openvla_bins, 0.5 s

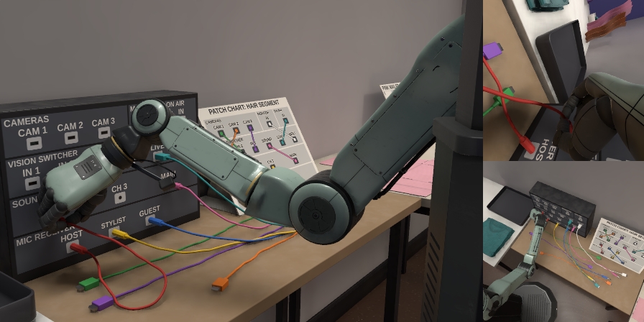R -332 120 929, -49 67 55, -62 17 -76, 0, tips 24 46 127, 26 64 129, 8 52 86, -13 49 76. Base. Camera 1205, 0 -98 -22

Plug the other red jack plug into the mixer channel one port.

125 128 130 128 128 127 1 128 128 128 129 129 129 128 128 122 128 129 125 128 128 128
